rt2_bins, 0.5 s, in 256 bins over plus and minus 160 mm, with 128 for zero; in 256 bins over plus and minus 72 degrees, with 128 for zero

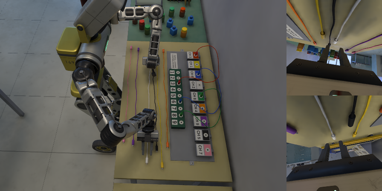R 368 -426 50, 5 -74 -67, 100 6 0, 31. L 330 227 50, -7 75 -66, -100 -9 0, 31. Base. Camera 381 -786 1205, -5 52 -85, 99 11 0

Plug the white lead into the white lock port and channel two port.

0 130 110 111 128 128 128 205 125 143 112 128 128 124 207 128 128 128
